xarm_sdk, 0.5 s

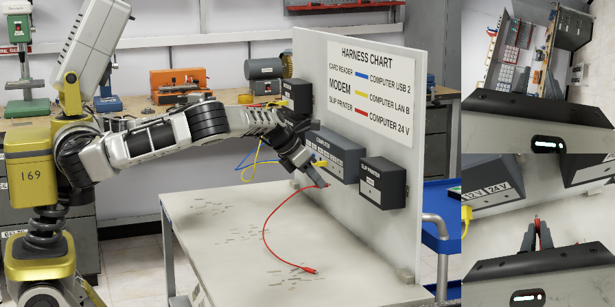R 634 -153 993, 61 -1 -79, -1 -100 0, 11. L 488 383 1112, 63 77 0, 1 0 -100, 31. Base. Camera -10 -1727 1514, 25 94 -25, 96 -26 -4
right.set_servo_cartesian([633.8, -153.4, 992.7, -179.9, -37.9, -0.8])
right.set_gripper_position(82)
left.set_servo_cartesian([488.5, 383.5, 1112.1, -89.9, -0.3, -39.2])
left.set_gripper_position(239)
base.move(0.0, 0.0, 0.0)

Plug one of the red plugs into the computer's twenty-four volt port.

right.set_servo_cartesian([648.7, -110.2, 1006.4, -179.9, -37.9, -0.8])
right.set_gripper_position(0)
left.set_servo_cartesian([488.2, 383.2, 1112.2, -89.9, -0.3, -39.2])
base.move(0.1, 0.0, 0.0)
